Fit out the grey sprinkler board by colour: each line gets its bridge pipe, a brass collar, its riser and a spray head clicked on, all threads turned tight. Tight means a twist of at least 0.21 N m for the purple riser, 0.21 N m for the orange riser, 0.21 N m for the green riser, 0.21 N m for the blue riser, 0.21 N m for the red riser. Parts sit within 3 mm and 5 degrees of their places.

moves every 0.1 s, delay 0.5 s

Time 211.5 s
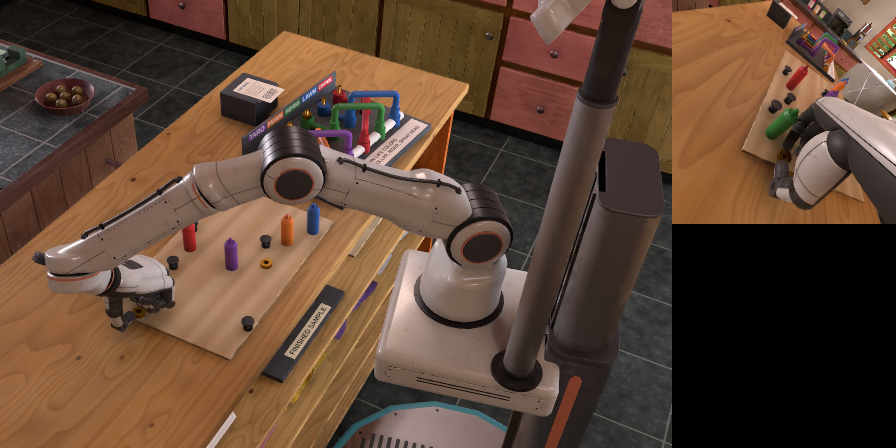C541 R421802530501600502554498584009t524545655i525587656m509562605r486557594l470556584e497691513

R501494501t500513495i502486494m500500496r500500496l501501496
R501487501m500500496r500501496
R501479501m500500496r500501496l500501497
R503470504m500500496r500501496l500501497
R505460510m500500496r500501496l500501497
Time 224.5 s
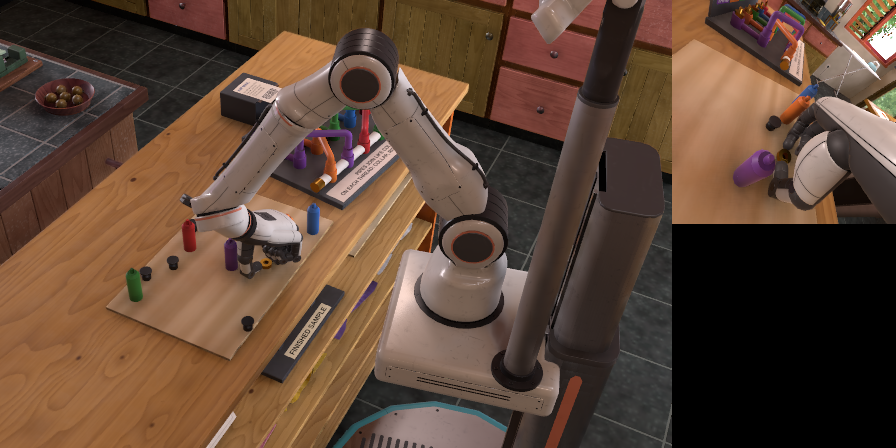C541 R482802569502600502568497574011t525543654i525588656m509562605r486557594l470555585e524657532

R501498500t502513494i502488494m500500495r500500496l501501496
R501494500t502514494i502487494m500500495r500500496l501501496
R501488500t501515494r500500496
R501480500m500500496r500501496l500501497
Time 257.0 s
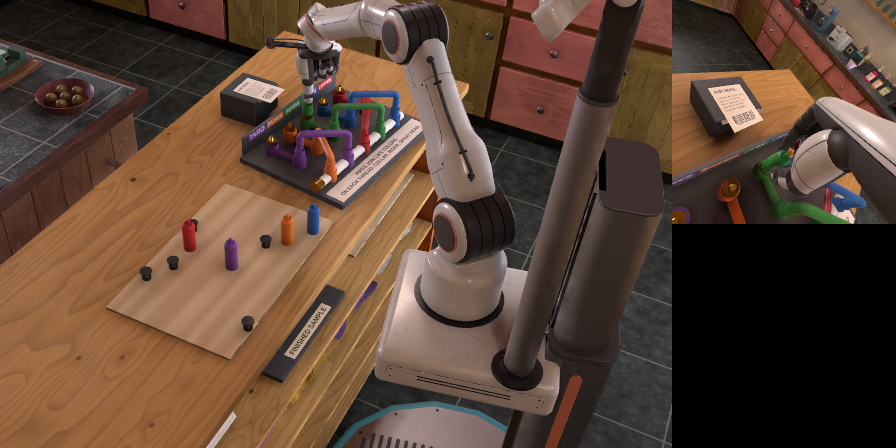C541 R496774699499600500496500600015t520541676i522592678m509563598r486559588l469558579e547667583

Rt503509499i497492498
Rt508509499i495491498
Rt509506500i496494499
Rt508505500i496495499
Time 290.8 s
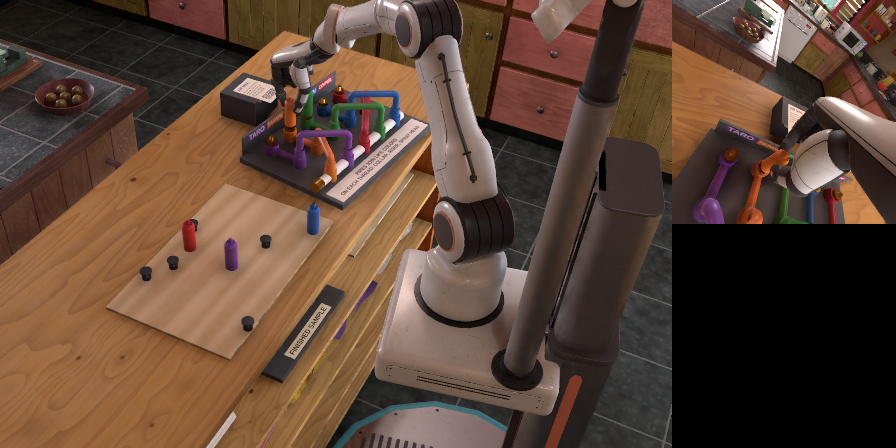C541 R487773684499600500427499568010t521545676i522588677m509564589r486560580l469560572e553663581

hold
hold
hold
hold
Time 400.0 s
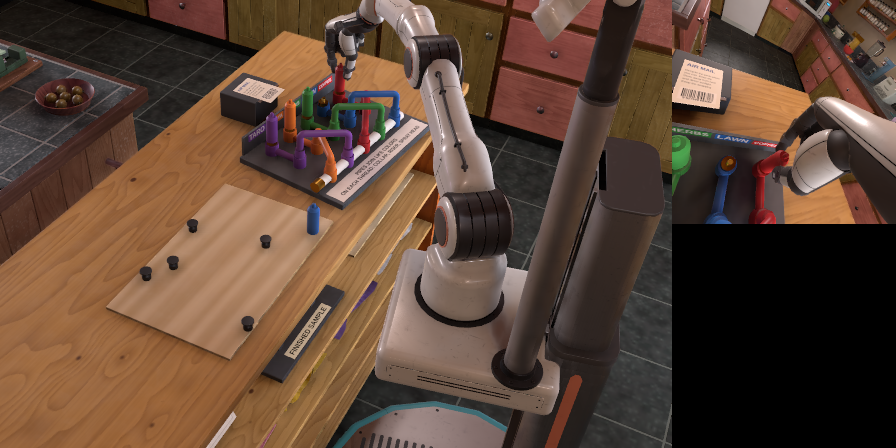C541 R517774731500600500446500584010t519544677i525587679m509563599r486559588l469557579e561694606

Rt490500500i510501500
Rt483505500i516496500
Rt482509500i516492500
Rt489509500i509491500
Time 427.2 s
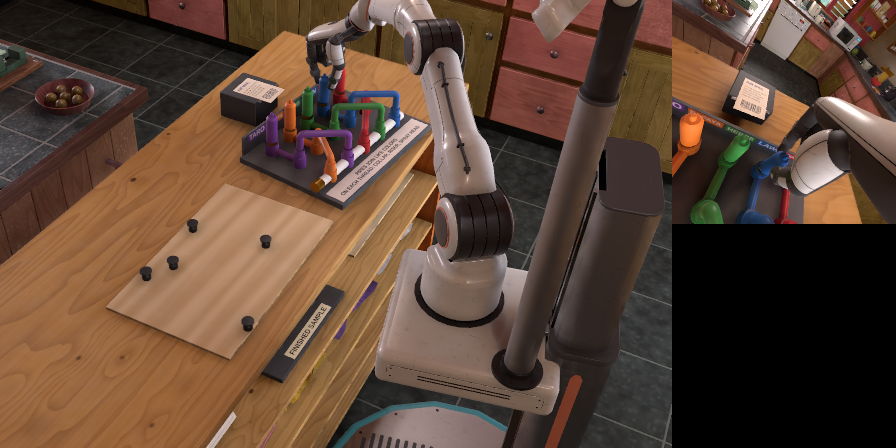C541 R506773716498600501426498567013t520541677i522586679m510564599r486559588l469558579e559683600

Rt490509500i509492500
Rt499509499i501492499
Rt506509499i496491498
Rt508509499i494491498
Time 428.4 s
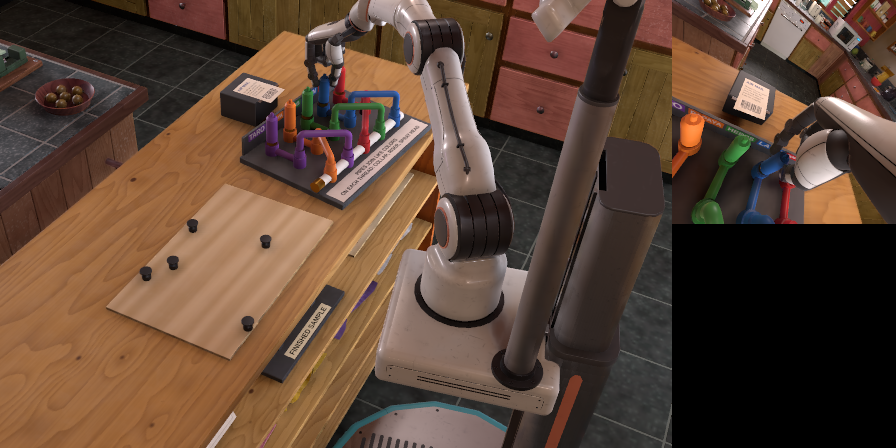C541 R506773716498600500426499567002t506548677i537579678m510564599r486559588l469558579e559683600

Rt510509498
Rt505499500i498501500
Rt502496500i499504500
Ri501504499
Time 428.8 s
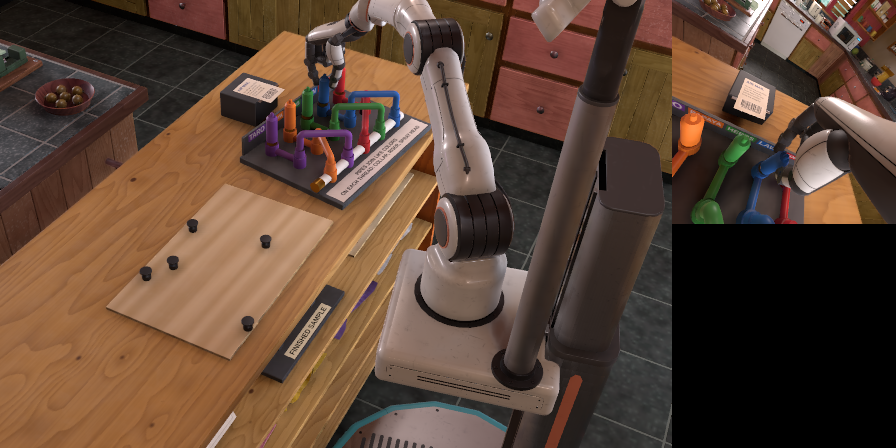C541 R506774716499600501426499567010t514543676i529584678m510564599r486559588l469558579e559683600

Rt494499499i506502499
Rt487503500i513498500
Rt483507499i515493500
Rt488509500i512491500
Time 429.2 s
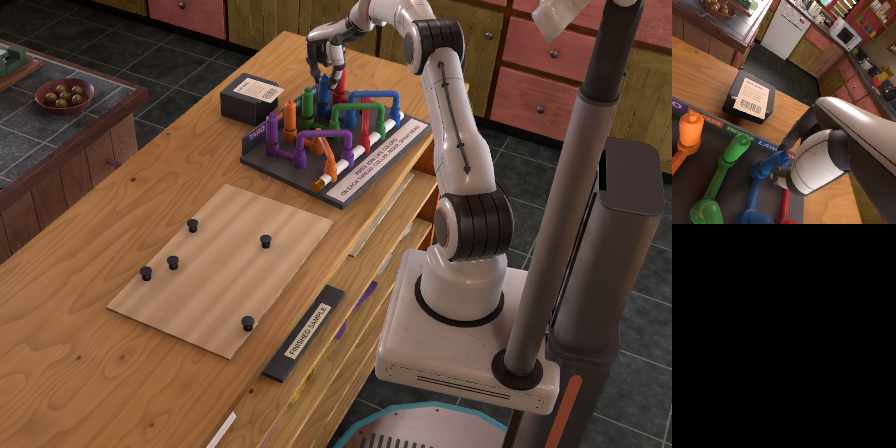C541 R506773716498600501426498567013t520541677i523587679m510564599r486559588l469558579e559683600

Rt495509500i504492500
Rt503509500i497491499
Rt507509499i494490498
Rt508506500i495493498
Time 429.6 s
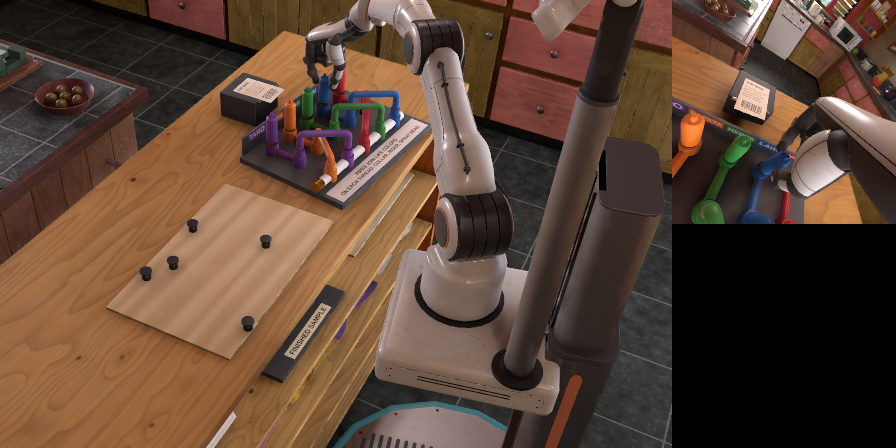C541 R506773716499600501426499567016t515539676i530589678m510564599r486559588l469558579e559683600

Rt508505500i496495498
Rt509504499i495495497
Rt510504498i494496497
Rt512504498i494496497
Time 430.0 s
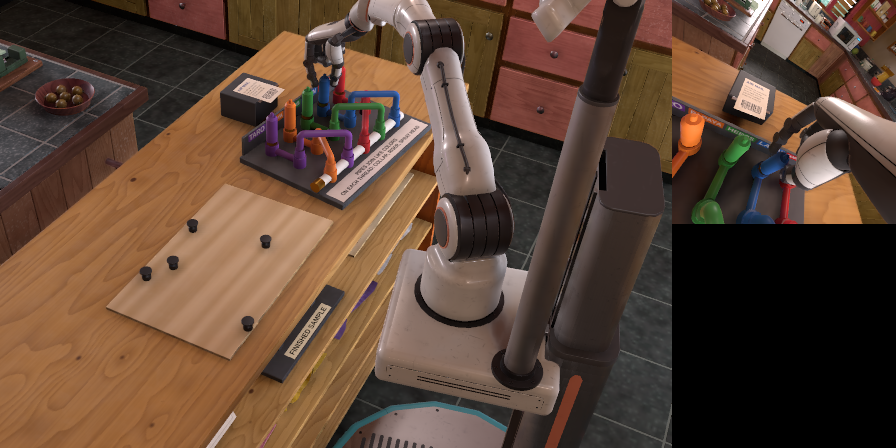C541 R506773716499600500426499568000t504549676i539578678m510564599r486559588l469558579e559683600

Rt513505498i493495497
Rt513506498i493494497
Rt511508498i493493497
Rt509509498i495492498
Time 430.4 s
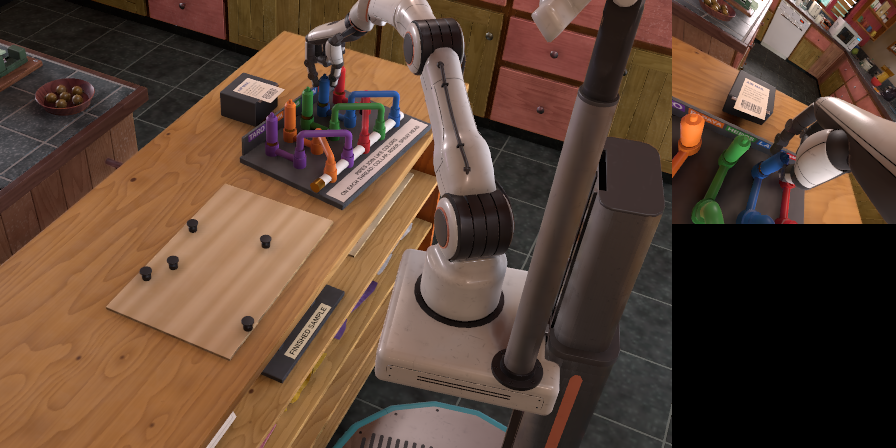C541 R506773716499600500426499567003t506548676i536580678m510564599r486559588l469558579e559683600

Rt505500500i497500500
Rt503497500i499503500
Rt502496500i500504500
Rt497498500i504503500
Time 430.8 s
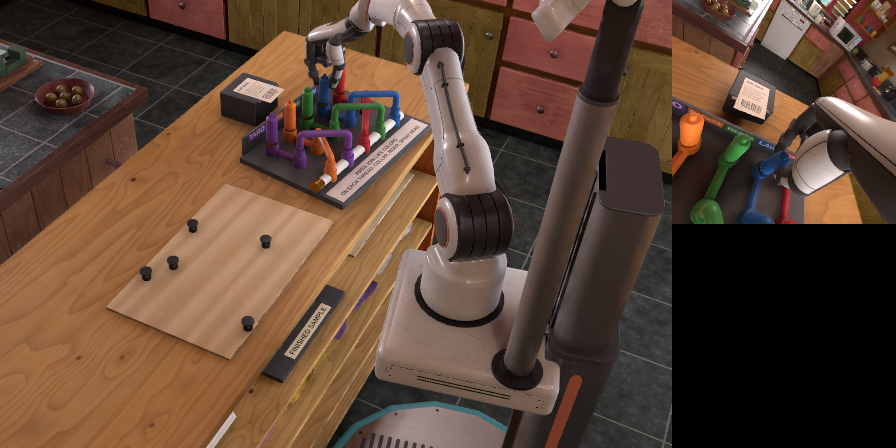C541 R506774716499600501426499567010t515543676i528585678m510564599r486559588l469558579e559683600

Rt489501500i510500500
Rt484506500i516495500
Rt485509500i515491500
Rt492509499i508491499
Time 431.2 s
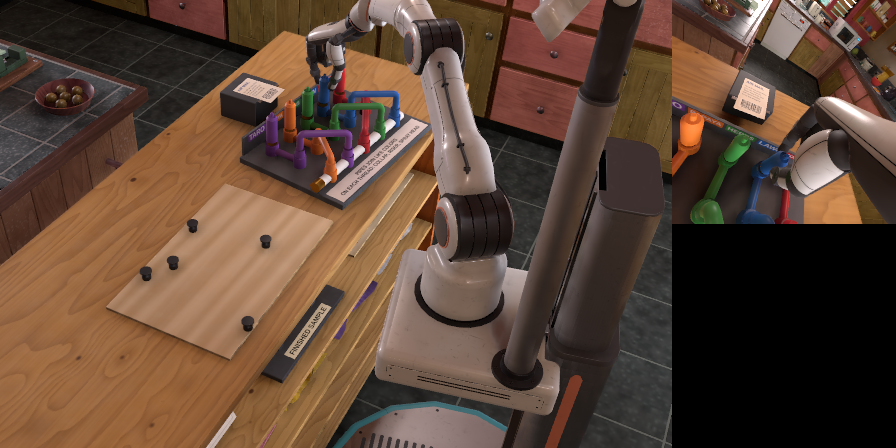C541 R506773716498600501426499567015t521540677i522588678m510564599r486559588l469558579e559683600

Rt500509499i499491498
Rt506509499i494491498
Rt507509499i494492498
Rt508505500i496494499
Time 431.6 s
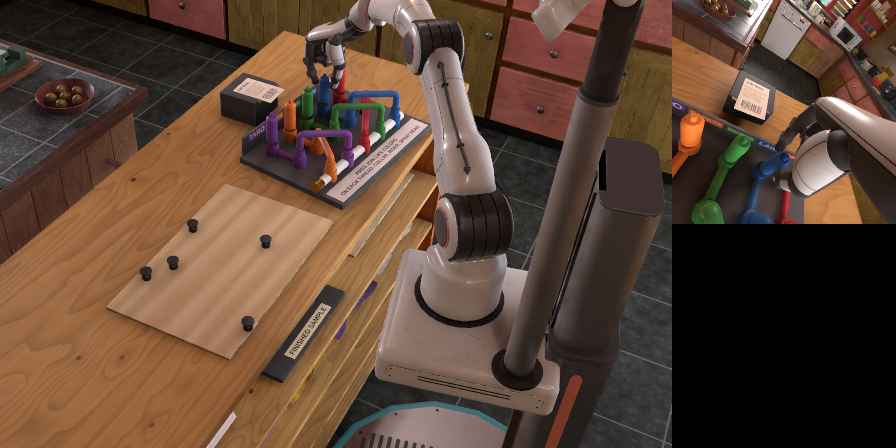C541 R506773716499600500426499567012t508542677i536587679m510564599r486559588l469558579e559683600

Rt509505500i496495498
Rt510504499i495496498
Rt511504498i493496497
Rt512505498i492496497
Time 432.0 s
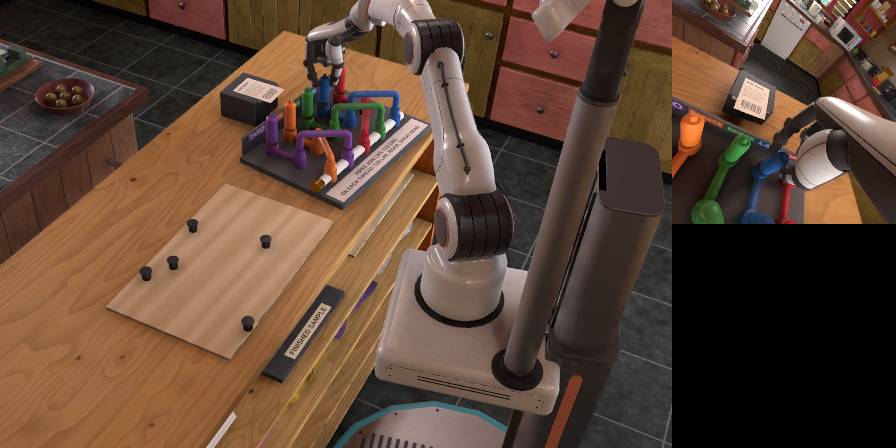C541 R506773716499600500426499568000t504550676i538578678m510564599r486559588l469558579e559683600

Rt513506498i493495497
Rt512507498i494493497
Rt511508498i495492498
Rt509509498
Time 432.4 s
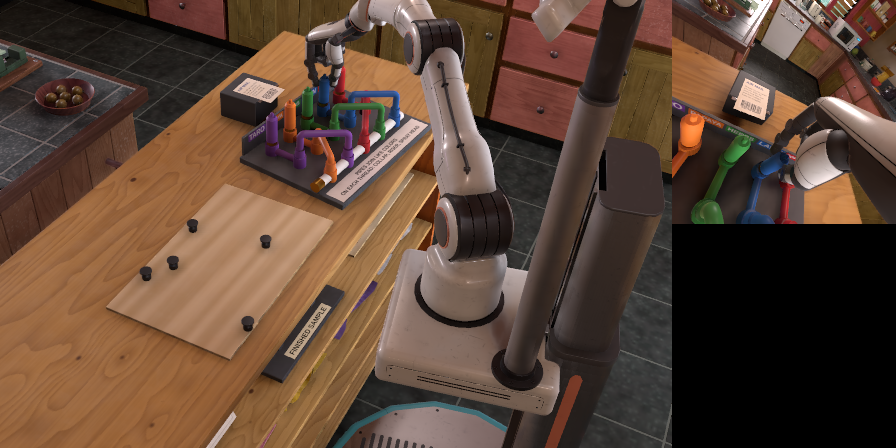C541 R506773716498600500426499567004t507547676i535581679m510564599r486559588l469558579e559683600

Rt504499500i498502500
R500499498t502496499i500504499
Rt499496499i502504499
Rt493499500i508501500
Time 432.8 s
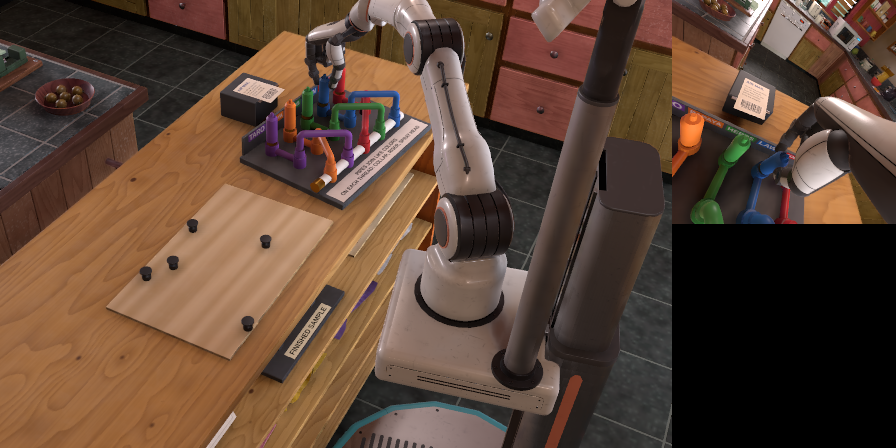C541 R506774716498600501426499567011t517542676i526585678m510564599r486559588l469558579e559683600

Rt485504500i513497500
Rt483509500i515492500
Rt488509500i510491500
Rt498509500i503492500
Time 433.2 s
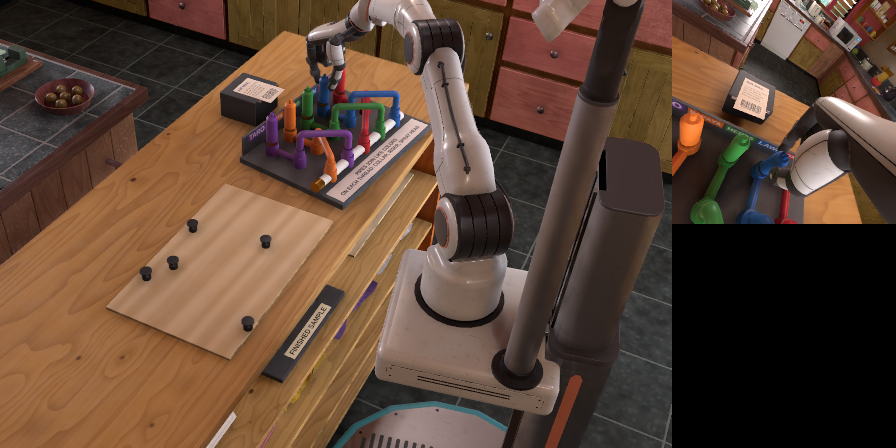C541 R506773716498600501426498567014t521540676i523588678m510564599r486559588l469558579e559683600

Rt505509499i497491498
Rt508509499i494491498
Rt508506500i495494498
Rt508505500
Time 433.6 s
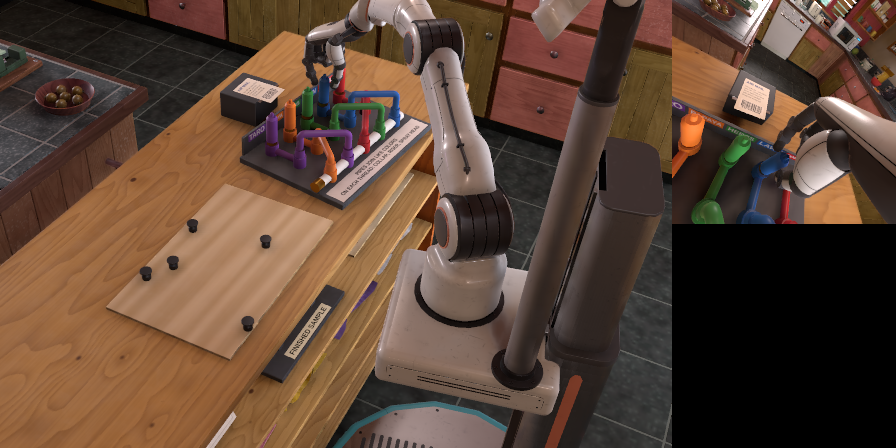C541 R506774716499600500426499567009t505544676i539584678m510564599r486559588l469558579e559683600

Rt509504499i496495497
Rt510504498i494496497
Rt511504498i492496497
Rt512504498i492495497
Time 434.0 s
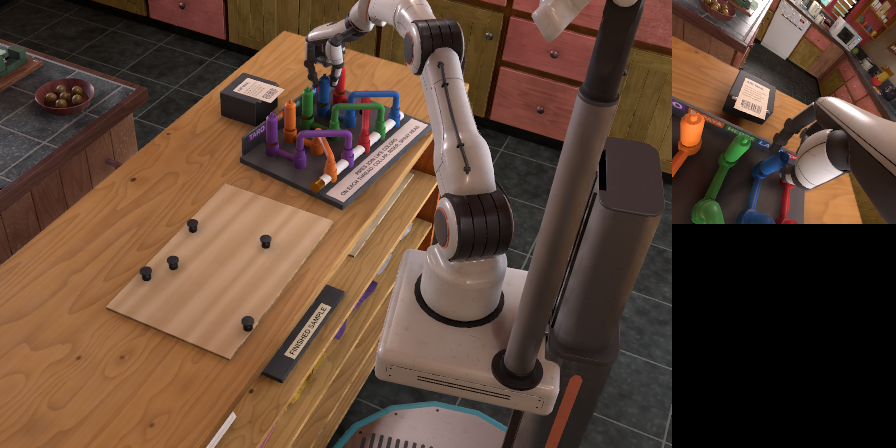C541 R506774716498600500426499568000t505550676i538578678m510564599r486559588l469558579e559683600

Rt512506498i493494497
Rt511508498i494493498
Rt510509498i496492498
Rt505500500i497501500
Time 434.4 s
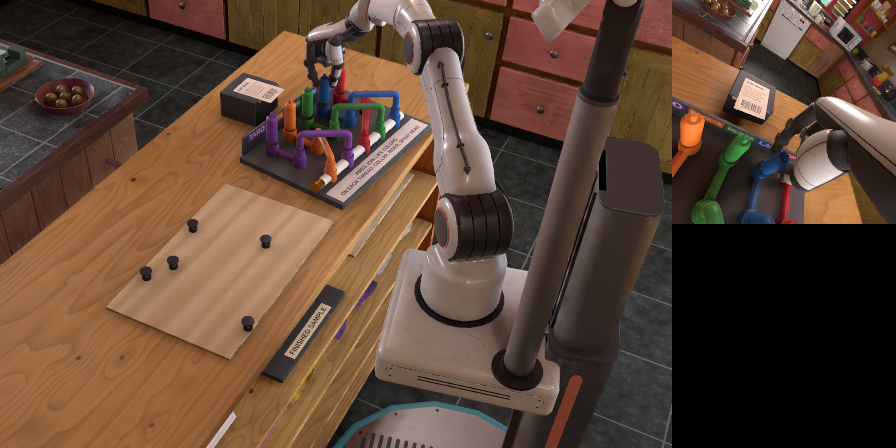C541 R506774716499600500426499567005t509547676i534582678m510564599r486559588l469558579e559683600

Rt502497500i499503500
Rt501496500i501504500
Rt496498500i505502500
Rt489502500i512499500
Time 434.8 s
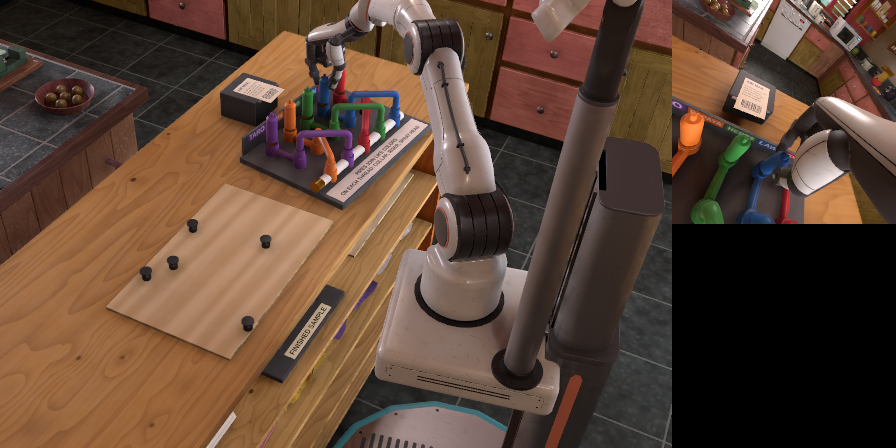C541 R506774716499600501426499567011t518542676i524586678m510564599r486559588l469558579e559683600

Rt483507500i515494500
Rt485509499i513492499
Rt494509499i506491499
Rt502509499i499491498
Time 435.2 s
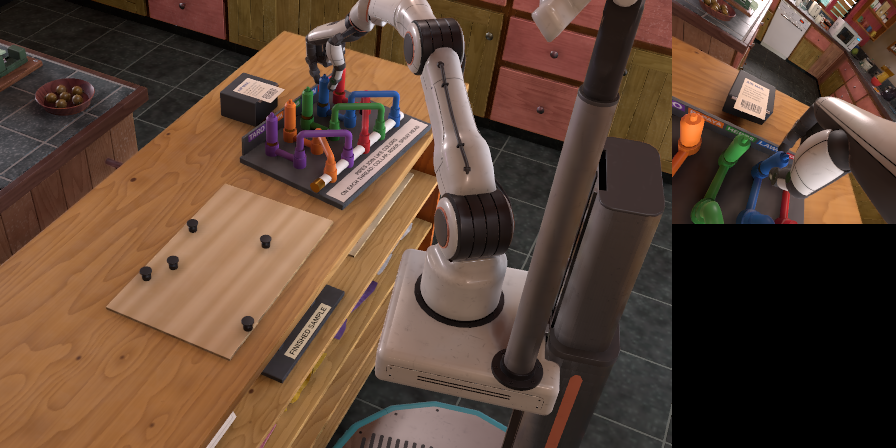C541 R506773716498600501426498567016t521539677i523588678m510564599r486559588l469558579e559683600

Rt507509499i495490498
Rt508506500i495493499
Rt508505500i495495499
Rt509504500
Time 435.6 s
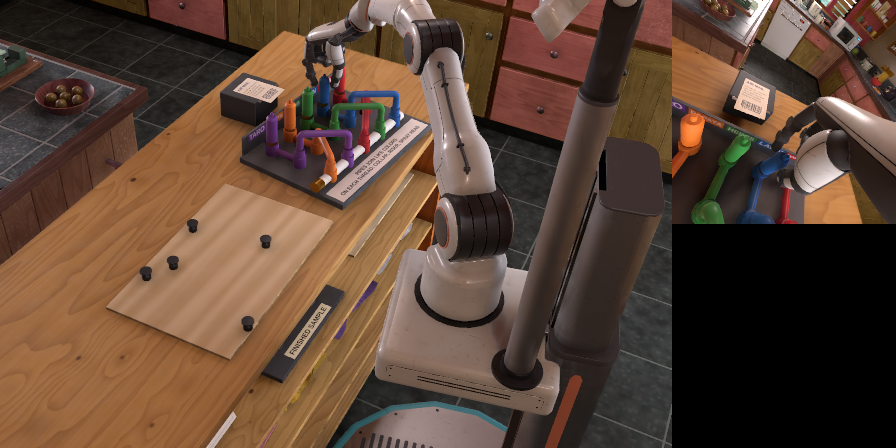C541 R506773716499600500426499567006t503546676i540583678m510564599r486559588l469558579e559683600

Rt510504499i494496497
Rt511504499i493496497
Rt512505498i492496497
Rt513506498i493494497
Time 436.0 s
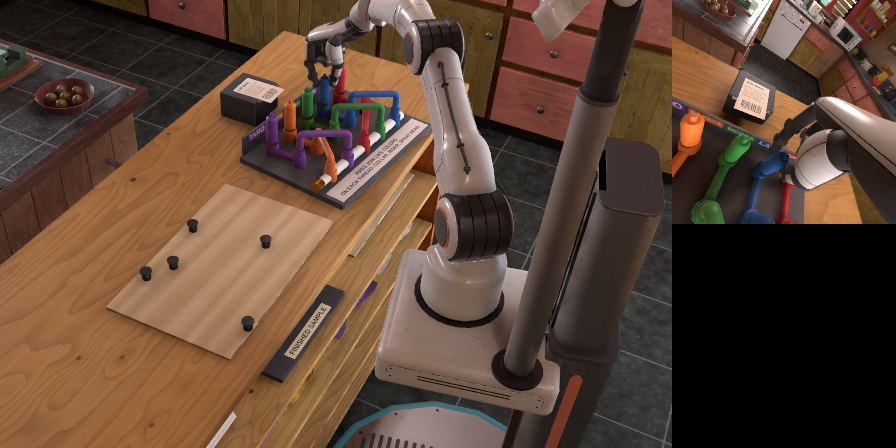C541 R506773716498600501426499568000t505549676i538578678m510564599r486559588l469558579e559683600

Rt512507498i494493497
Rt510509498i495492498
Rt505500500i496500500
Rt503498500i498502500
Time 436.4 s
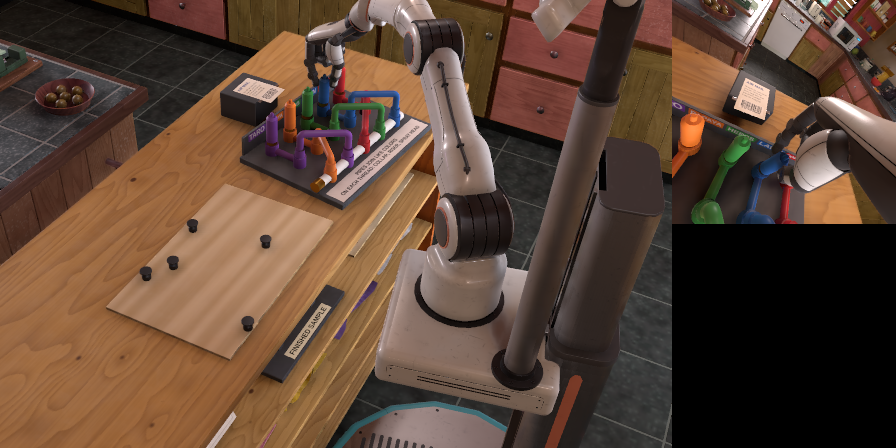C541 R506773716498600500426499567007t510545676i532583678m510564599r486559588l469558579e559683600

Rt502496499i500504499
Rt499497499i503503499
Rt491500500i509501500
Rt485505500i515496500
